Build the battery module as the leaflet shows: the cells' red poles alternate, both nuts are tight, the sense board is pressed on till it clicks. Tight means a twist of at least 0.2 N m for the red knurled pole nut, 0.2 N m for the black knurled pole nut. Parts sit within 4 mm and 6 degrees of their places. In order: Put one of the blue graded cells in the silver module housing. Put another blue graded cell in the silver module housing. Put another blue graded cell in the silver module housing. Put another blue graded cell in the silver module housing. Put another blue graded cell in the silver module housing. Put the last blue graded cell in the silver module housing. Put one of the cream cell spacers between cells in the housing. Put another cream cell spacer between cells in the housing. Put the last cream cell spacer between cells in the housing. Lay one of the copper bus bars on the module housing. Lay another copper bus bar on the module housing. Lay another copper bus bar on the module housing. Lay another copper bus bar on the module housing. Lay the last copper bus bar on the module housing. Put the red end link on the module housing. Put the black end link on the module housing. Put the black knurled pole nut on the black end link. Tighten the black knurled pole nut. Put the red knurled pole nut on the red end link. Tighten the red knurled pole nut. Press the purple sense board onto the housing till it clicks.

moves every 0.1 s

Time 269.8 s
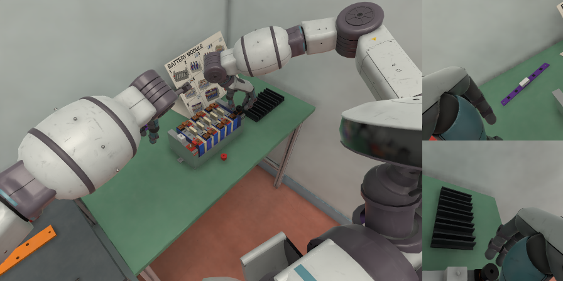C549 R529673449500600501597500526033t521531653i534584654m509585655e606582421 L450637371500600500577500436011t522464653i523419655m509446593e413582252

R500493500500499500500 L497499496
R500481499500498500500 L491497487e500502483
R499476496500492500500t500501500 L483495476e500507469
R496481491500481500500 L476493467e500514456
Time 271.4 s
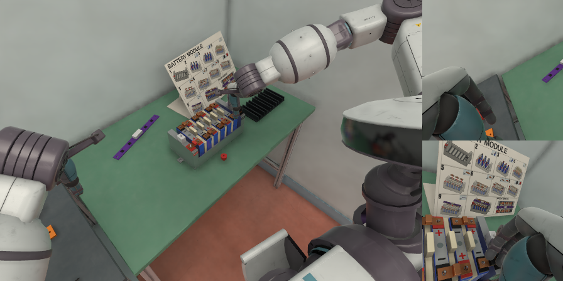C549 R522665432501600500489500599031t521533653i533584654m509584655e631571419 L414627322501600501577500436011t522464653i523419655m509446593e424610196

R496502488499470501500
R496501488499470501500
R495501487499469501500e527506498
R495501488499469502500e525505497
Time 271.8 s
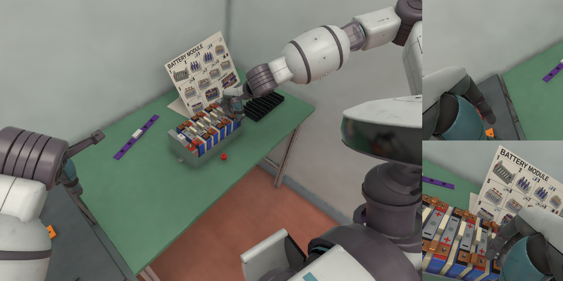C549 R520666427501600501447500585031t521533653i533584654m509584655e641572418 L414627322500600500577500436011t522464653i523419655m509446593e424610196

R495501488499469502500e522505497
R495501488499469501500e520506498
R495501488499469501500e516504498
R495502488498470501500e510501498
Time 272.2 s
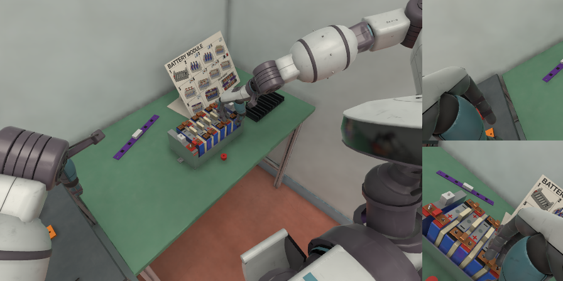C549 R518667422501600501415500553031t521533653i533584654m509584655e648574417 L414627322500600500577500436011t522464653i523419655m509446593e424610196

R495501488498470501500e506498498
R495500489499470501500
R495500489499470501500
R495501489498470501500e503524506
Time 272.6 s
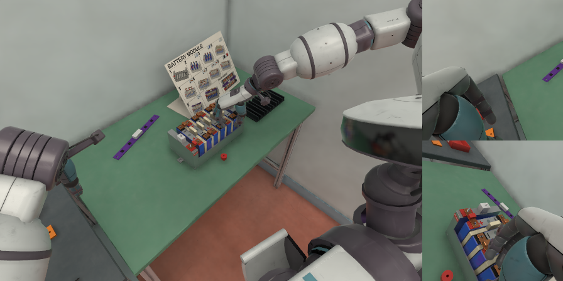C549 R516667417500600501401500512031t521533653i533584654m509584655e649574417 L414627322500600500577500436011t522464653i523419655m509446593e424610196

R494501489498470500500e503534509
R495503489498470500500
R494504489499470500500
R494509488499469500500
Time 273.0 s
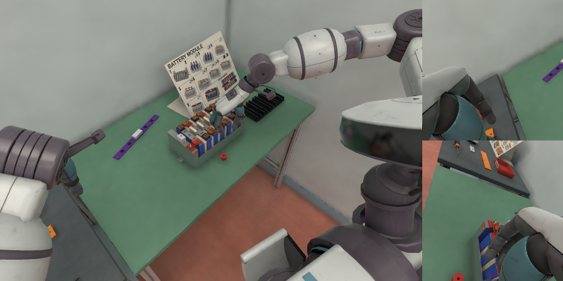C549 R514668412500600502405501469031t521533653i533584654m509584655e648587420 L414627323500600500577500436011t522464653i523419655m509446593e424610196

R494517487499469500500e481532509
R495529487498470500500e476532508
R495541490498474500500e476533507
R496551492499481500500
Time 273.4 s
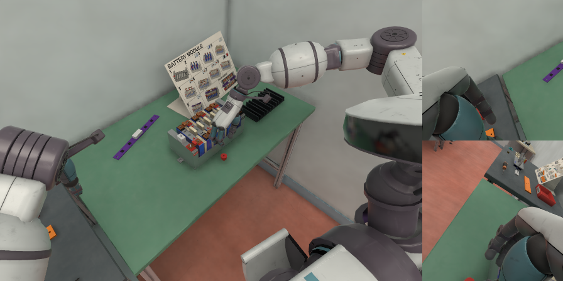C549 R512681407499600500425500434031t521533653i533584654m509584655e639600423 L414627322500600500577500436011t522464653i523419655m509446593e425609196

R498549495500489499500
R499536498500495500500
R500522499500498500500e495511501
R501510499e497502501
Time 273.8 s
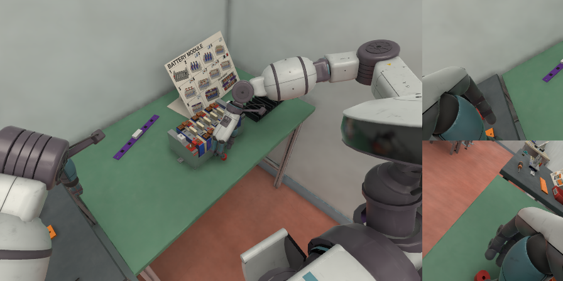C549 R512695406500600500430500429031t521533653i533584654m509584655e635611424 L414627323500600500577500436011t522464653i523419655m509446593e424609196

hold
hold
hold
R499511501t500497500i500502500m500502500
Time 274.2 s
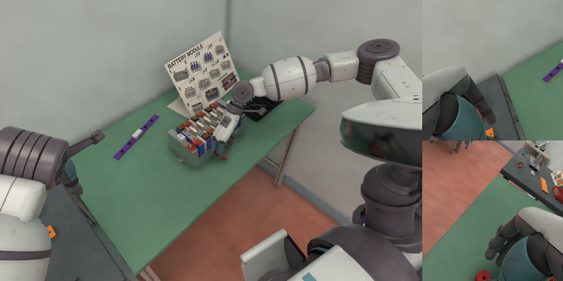C549 R512695406500600500430500429031t521532653i533584654m509584655e634610425 L414627322500600500577500436011t522464653i523419655m509446593e424610196

R498521502
R499524502
R499517501
R500509500e498501500
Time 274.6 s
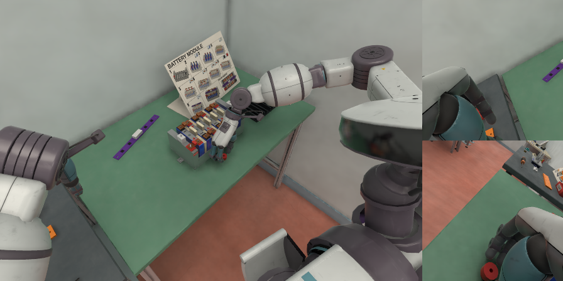C549 R511704407500600500430500429036t521530653i533586654m509586655e633615425 L414627323500600500577500436011t522464653i523419655m509446593e424610196

hold
R500500500
hold
hold
hold
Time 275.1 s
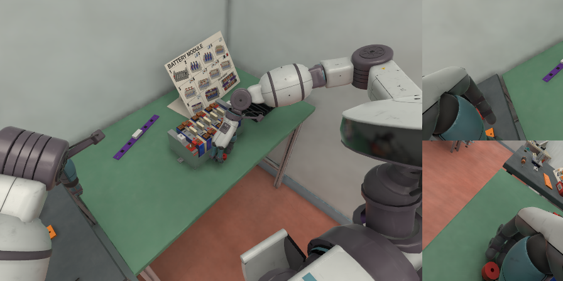C549 R511704407500600500430500429036t521530653i533586654m509586655e632615425 L414627323500600500577500436011t522464653i523419655m509446593e424610196

Rt500504500i500498500m500496499
Rt500506500i500496500m500494499
Rm500495500
Rt500505500i500496500m500496500
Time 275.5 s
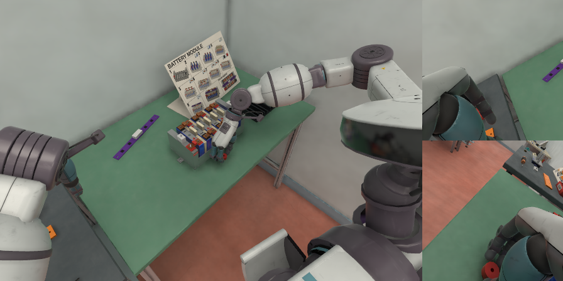C549 R511704407500600500430500429026t521535653i533582654m509581654e632615425 L414627322500600500577500436011t522464653i523419655m509446593e424610196

Rt500504500i500496500m500496500
Rt500504500i500496500m500495500
Rt500499500i500496500m500495500
Rt501504499i500499500m500499500
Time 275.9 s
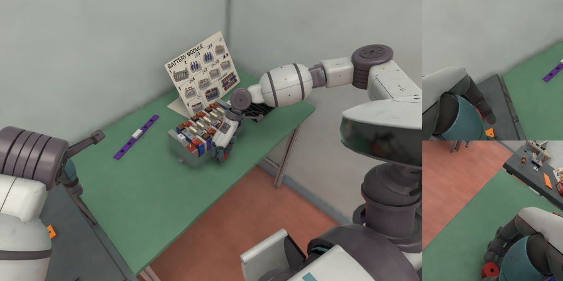C549 R511704407500600500430500429021t521536654i534578655m509576655e632615425 L414627322500600500577500436011t522464653i523419655m509446593e424610196

Rt501512497i499497499m500498498
Rt502519495i499495498m500495497
Rt501517495i499493498m500493497
Rt501516495i499490497m500492497
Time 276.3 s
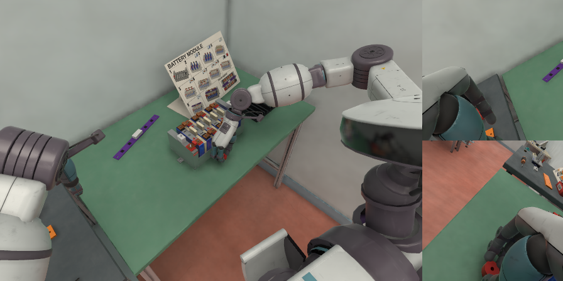C549 R511704407500600500430500429018t522540653i534579655m509577654e632615425 L414627322500600500577500436011t522464653i523419655m509446593e424610196

hold
hold
R500493500
R500486500
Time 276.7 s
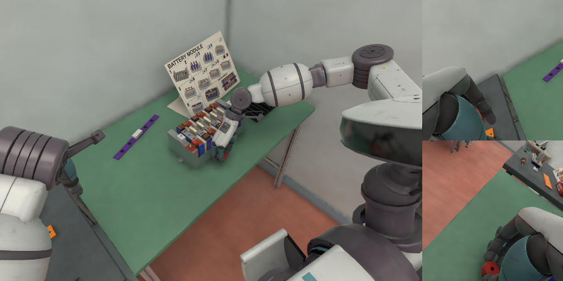C549 R511702407500600500430500429018t522540653i534579654m509577654e633614425 L414627323500600500577500436011t522464653i523419655m509446593e424610196

R500481500
R500482500
R500489500
hold
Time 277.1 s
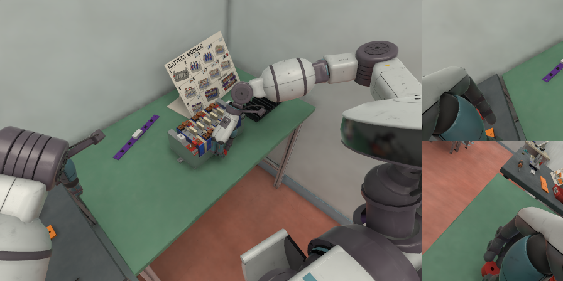C549 R511696407500600500430500429018t522540653i534579654m509577654e634612425 L414627322500600500577500436011t522464653i523419655m509446593e424610196

hold
R500500500
R500498500
R500487500500499500500e500492500
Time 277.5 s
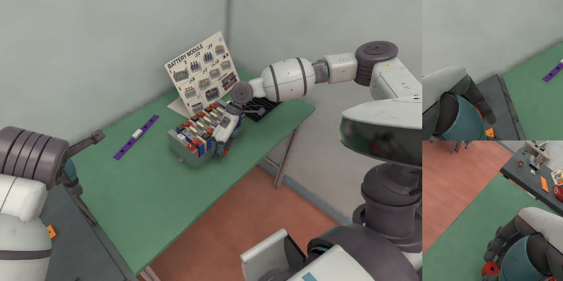C549 R511696407500600500430500429018t522540653i534579654m509577654e634612425 L414627323500600500577500436011t522464653i523419655m509446593e424610196

R498474500500497500500e500486500
R494460499500491500500e494483500
R491455498500484500500e483485501
R486459498500477500500e469490502
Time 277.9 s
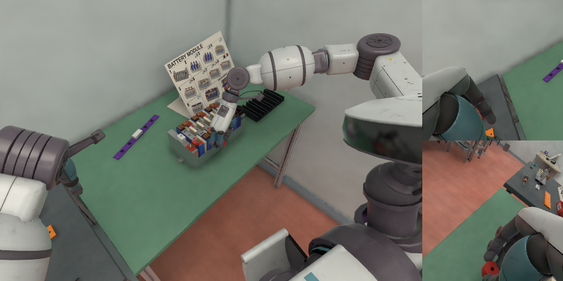C549 R509680406499600501442500418018t522540653i534579654m509577654e631605425 L415627322500600500577500436011t522464653i523419655m509446593e424609196

R483471497499472499500e458496502
R481480496499470499500e452497500
R481486496500469499500e450499498
R482488496500469499500e449498496
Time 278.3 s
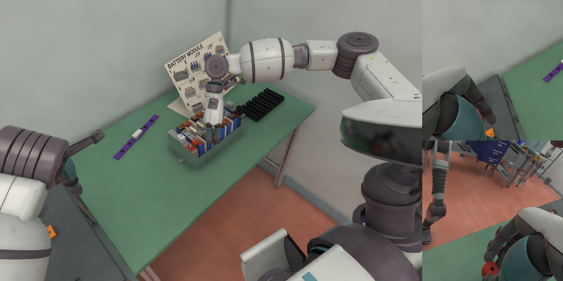C549 R501671405499600500482500402018t522540653i534579654m509577654e614604425 L414627323500600500577500436011t522464653i523419655m509446593e424610196

R483491495500469499500e449498494
R482489496500469499500e450494491
R482489496501469499500
R482490496501469499500
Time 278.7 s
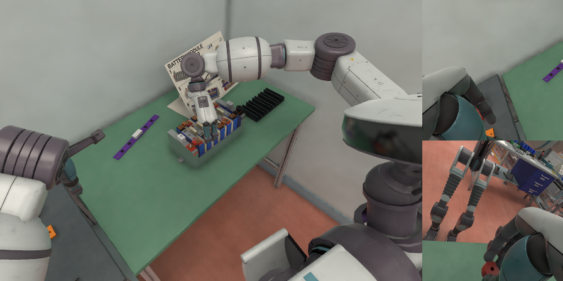C549 R495667403499600500525500403018t522540653i534579654m509577654e595603422 L414627322500600500577500436011t522464653i523419655m509446593e424609196

R482491495501470499500e453496487
R482490495501470499500e455491485
R482489496501469499500e456489483
R482488496501469499500e458481481
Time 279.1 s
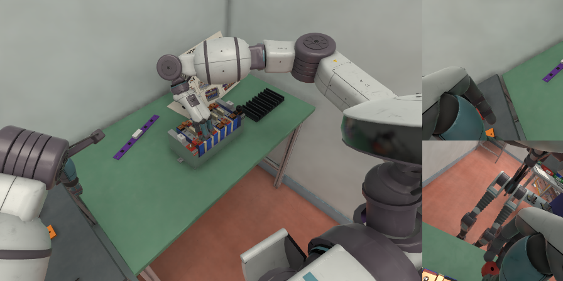C549 R487662401500600499564499423018t522540653i534579654m509577654e577600416 L414627323500600500577500436011t522464653i523419655m509446593e424609196

R482490495501469499500e462477480
R482490496502469499500e465471478
R483493496502470499500e468473478
R484504496501472500500e473483481
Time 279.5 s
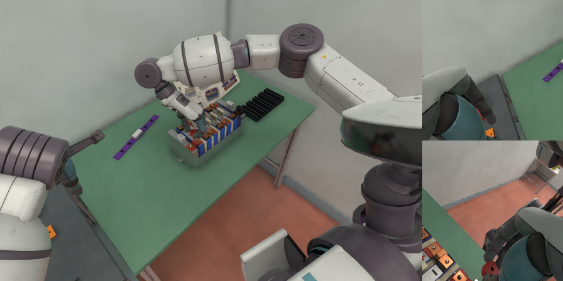C549 R480659399501600501590500456018t522540653i534579654m509577654e563590408 L414627322500600500577500436011t522464653i523419655m509446593e424610196

R487519496501475500500
R492525499501484500500
R497525500501493500500
R499515500
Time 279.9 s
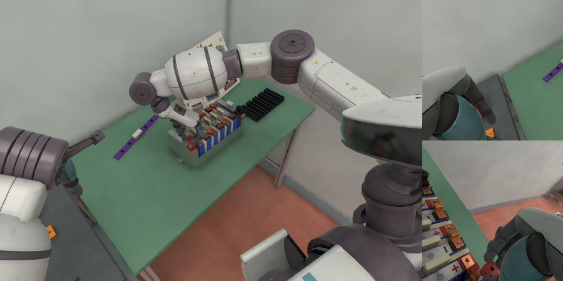C549 R477668399501600501597500475017t522540653i534579654m509577654e557593404 L414627323500600500577500436011t522464653i523419655m509446593e424610196

R500506499
hold
hold
R499504500
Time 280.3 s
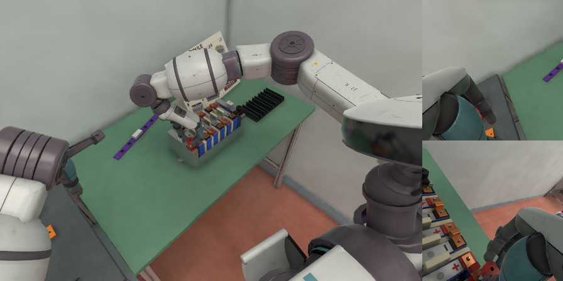C549 R477669398500600502597500475017t522540653i534579654m509577654e556594404 L414627322500600500577500436011t522464653i523419655m509446593e424610196

R499509501500500499500t500515496m499492497
R499512501e496505498
R500510501e498503499
R500510501e499504500
